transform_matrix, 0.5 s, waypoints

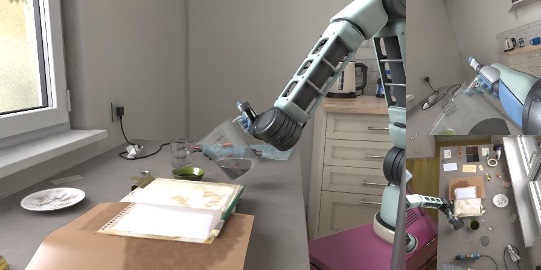R 544 359 178, 84 38 -40, 52 -79 34, 0, tips 55 80 67, 19 37 51, 4 40 50, -10 38 47, -25 40 49. Camera -283 863 348, 88 -43 -20, -44 -90 0
matrix: 0.186 0.517 0.836 0.544 0.488 -0.787 0.378 0.359 0.853 0.337 -0.399 0.178; gripper: 0.000; thumb: 0.055 0.080 0.067; index: 0.019 0.037 0.051; middle: 0.004 0.040 0.050; ring: -0.010 0.038 0.047; little: -0.025 0.040 0.049

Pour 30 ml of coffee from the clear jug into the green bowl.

matrix: 0.306 0.550 0.777 0.556 0.639 -0.723 0.260 0.371 0.705 0.417 -0.573 0.167; thumb: 0.054 0.081 0.067; index: 0.019 0.037 0.050; middle: 0.004 0.040 0.049; ring: -0.010 0.038 0.046
